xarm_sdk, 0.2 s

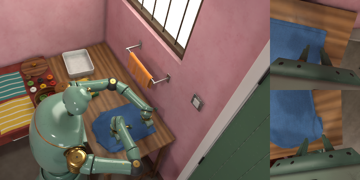R 381 -53 122, 0 1 -100, 19 -98 -1, 45. L 633 23 82, 18 4 -98, 17 -99 -1, 36. Base. Camera 78 -835 1672, 28 57 -77, 95 -30 12
right.set_servo_cartesian([381.4, -53.5, 122.0, -179.7, -0.3, 10.9])
right.set_gripper_position(352)
left.set_servo_cartesian([633.5, 22.6, 81.8, -179.5, -10.6, 9.7])
left.set_gripper_position(275)
base.move(0.0, 0.0, 0.0)

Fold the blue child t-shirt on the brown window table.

right.set_servo_cartesian([383.6, -64.3, 94.5, -179.7, -0.3, 11.4])
left.set_servo_cartesian([635.6, 11.7, 64.1, -179.2, -11.1, 10.0])
